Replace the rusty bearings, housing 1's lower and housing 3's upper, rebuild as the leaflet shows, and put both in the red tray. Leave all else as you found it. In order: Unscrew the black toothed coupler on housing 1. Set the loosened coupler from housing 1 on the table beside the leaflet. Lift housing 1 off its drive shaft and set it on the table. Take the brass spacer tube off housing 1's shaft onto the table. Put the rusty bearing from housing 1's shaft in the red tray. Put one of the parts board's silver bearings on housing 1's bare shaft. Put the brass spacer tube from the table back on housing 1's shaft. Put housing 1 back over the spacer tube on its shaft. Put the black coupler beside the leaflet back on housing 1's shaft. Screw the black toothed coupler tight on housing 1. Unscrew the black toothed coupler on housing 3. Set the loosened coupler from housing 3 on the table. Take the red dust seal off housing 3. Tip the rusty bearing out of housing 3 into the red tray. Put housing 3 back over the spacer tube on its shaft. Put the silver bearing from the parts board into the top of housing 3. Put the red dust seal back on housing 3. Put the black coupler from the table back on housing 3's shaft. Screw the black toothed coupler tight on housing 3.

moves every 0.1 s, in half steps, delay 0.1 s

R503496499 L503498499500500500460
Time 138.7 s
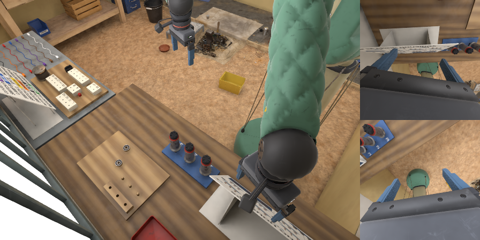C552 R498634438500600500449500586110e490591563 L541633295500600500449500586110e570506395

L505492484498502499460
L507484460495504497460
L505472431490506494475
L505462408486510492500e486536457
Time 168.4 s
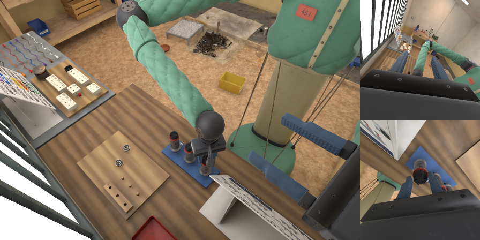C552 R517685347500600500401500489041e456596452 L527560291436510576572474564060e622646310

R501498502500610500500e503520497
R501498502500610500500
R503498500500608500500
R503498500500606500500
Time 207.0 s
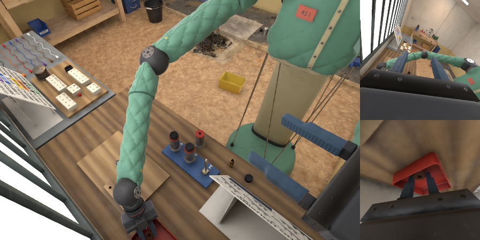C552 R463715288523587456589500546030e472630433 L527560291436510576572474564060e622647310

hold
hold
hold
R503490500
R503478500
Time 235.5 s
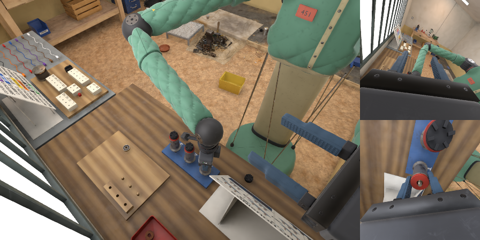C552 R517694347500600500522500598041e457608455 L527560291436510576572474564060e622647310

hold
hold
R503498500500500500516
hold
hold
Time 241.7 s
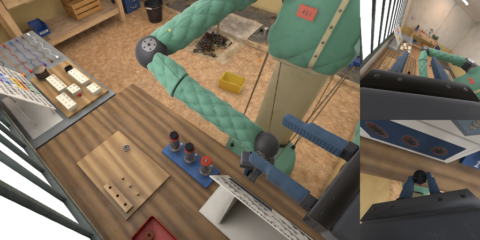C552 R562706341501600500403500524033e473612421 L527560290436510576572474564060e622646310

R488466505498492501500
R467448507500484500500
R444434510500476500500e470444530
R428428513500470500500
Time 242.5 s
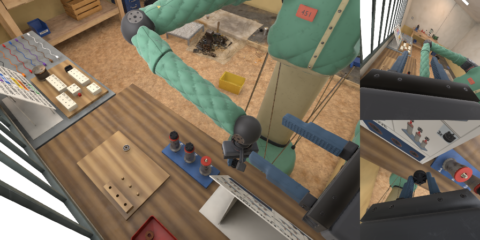C552 R539684344500600500401500489033e460591439 L527560290436510576572474564060e622647310

R412454516501466502500
R421474514501472502500
R434496511500480500500
R464514507500490500500
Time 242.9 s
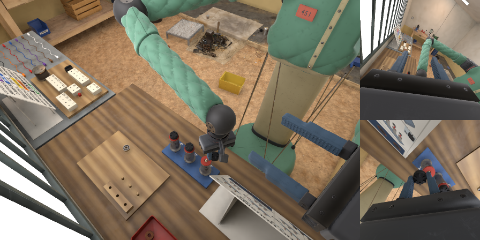C552 R522677346500600500405500468033e456586448 L527560291436510576572474564060e622647310

R488520502
R503514500
R506506501
R504500502
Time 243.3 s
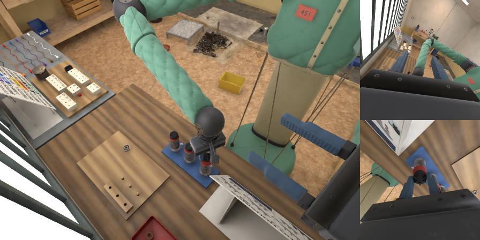C552 R517681347500600500407500464033e455588451 L527560291436510576572474564060e622647310

hold
hold
hold
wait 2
R504498499
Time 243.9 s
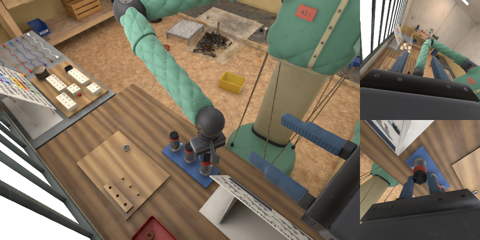C552 R517681347500600500407500464033e455588451 L527560291436510576572474564060e622647310

R506498498
hold
hold
hold
R501506502
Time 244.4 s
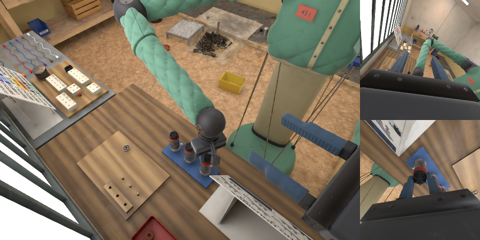C552 R517681347500600500407500464033e455588451 L527560291436510576572474564060e622647310

R500514503
R500516503
R501510502
hold
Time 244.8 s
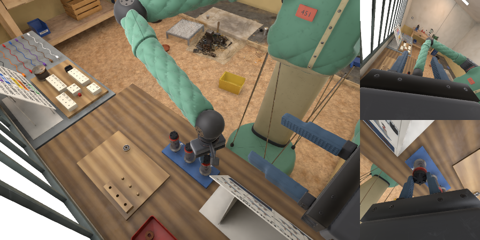C552 R517684347500600500407500464033e456590451 L527560291436510576572474564060e622647310

hold
hold
R503500500500544500500e504506489
R503500500500590500500
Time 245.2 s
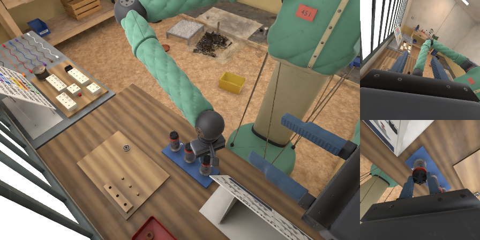C552 R517685347500600500403500476033e456590450 L527560291436510576572474564060e622647310

R503500500500608500500
R503500500500608500500
R503500500500610500500
R503500500500612500500e505524493
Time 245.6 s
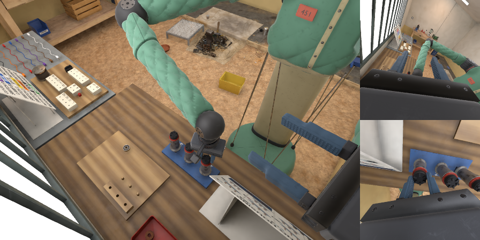C552 R517685347500600500411500545033e456593451 L527560291436510576572474564060e622647310

R503500500498610501500
R503500500500608500500
R503500500500610500500
R501500502500610500500e505524496
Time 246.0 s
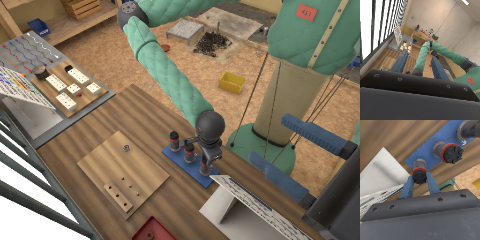C552 R517685347500600500471500596033e456597452 L527560291436510576572474564060e622647310

R501500502500610500500
R501500502500608500500
R503500500500610500500
R501500502500608500500e505522496
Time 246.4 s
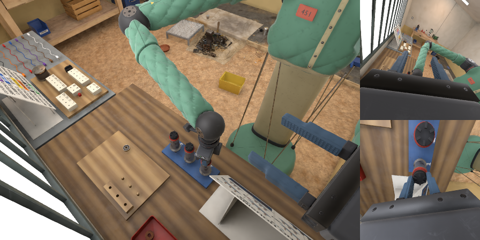C552 R517685347500600500559500581033e456602454 L527560291436510576572474564060e622647310

R501500502500608500500
R501500502500608500500
R501500502500612500500
R501500502500608500500
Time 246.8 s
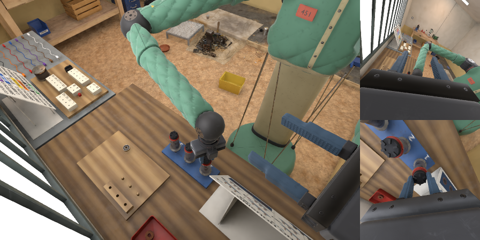C552 R517685347500600500597500523033e456605455 L527560291436510576572474564060e622647310

R504500502500610500500e506526498
R504500502500608500500
R503500500500608500500
R501500502500610500500
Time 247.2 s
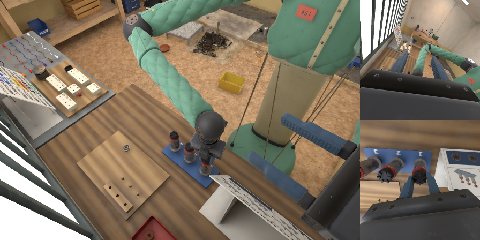C552 R517685347500600500583500445033e457610456 L527560291436510576572474564060e622647310

R503500503500608500500e507528499
R503500503500610500500
R503500500500610500500
R503500500500612500500
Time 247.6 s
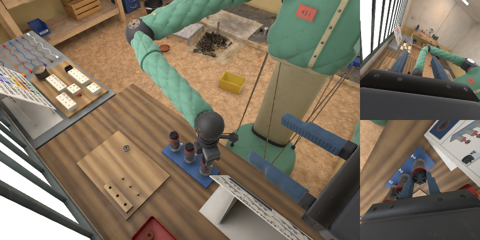C552 R517685347500600500517500401033e458616458 L527560291436510576572474564060e622647310

R503500500500616500500e510530497
R504500502500612500514
R503500500500586500508
R503500500500540500500
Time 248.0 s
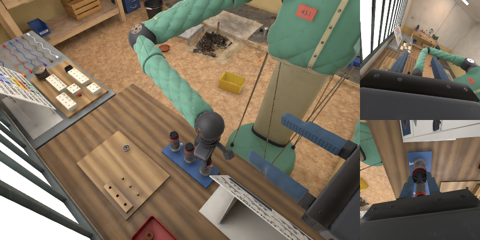C552 R517685347500600501439500421043e460621459 L527560291436510576572474564060e622646310

hold
hold
R503496503498500501500
hold
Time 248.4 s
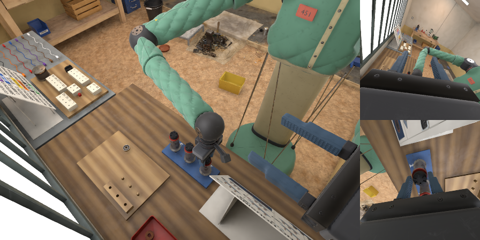C552 R517685347500600500432500427041e460623459 L527560291436510576572474564060e622647310

hold
hold
R503498500500452500500
R503498500500406500500
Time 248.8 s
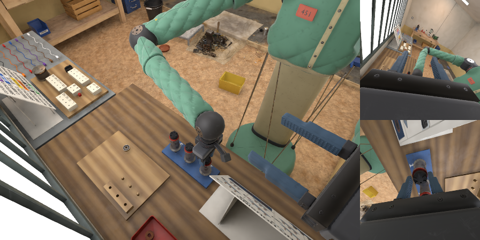C552 R517685347500600500442500418041e460623459 L527560291436510576572474564060e622647310

R503496500500388500500e494470484
R503494500500390500500
R503496500500390500500
R503498500500392500500
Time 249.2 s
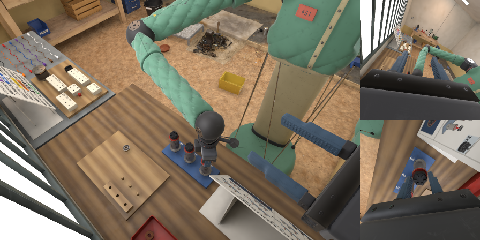C552 R517685347500600500522500402041e458616458 L527560291436510576572474564060e622647310

R503496500500394500500e499478483
R503496500500392500500
R501496502500392500500
R501496502500394500500
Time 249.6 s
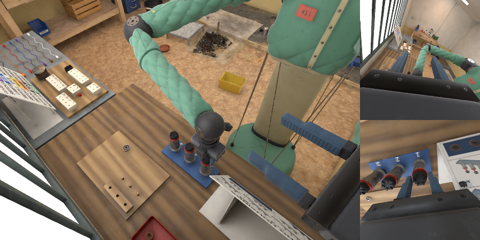C552 R517685347500600500580500440041e457612457 L527560291436510576572474564060e622647310

R503496500500392500500e498478486
R503496500500390500500
R503496500500392500500
R503496500500390500500e500480484
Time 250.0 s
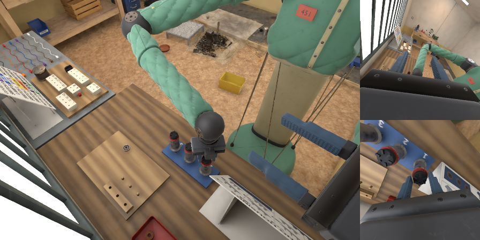C552 R517685347500600500598500518041e457607455 L527560291436510576572474564060e622646310

R501496502500394500500
R501496502500394500500
R504496502500394500500
R503496500500392500500e501486486
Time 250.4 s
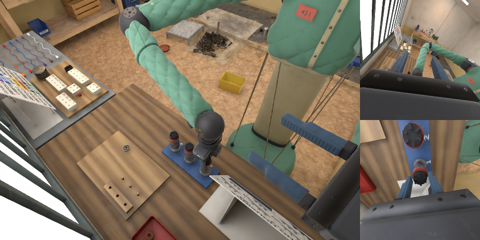C552 R517685347500600500555500584041e456602454 L527560291436510576572474564060e622647310

R501496502500392500500
R503496500500392500500
R504498502500392500500e501482486
R503498500500394500500
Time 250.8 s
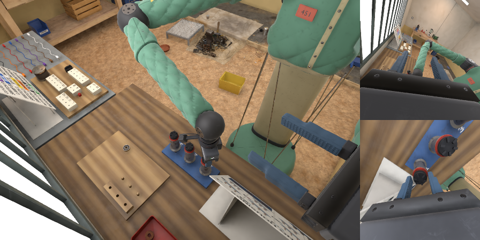C552 R517685347500600500477500597041e456598453 L527560291436510576572474564060e622647310

R503496500500390500500
R501496502500396500460
R501494502500434500500
R503496500500474500500
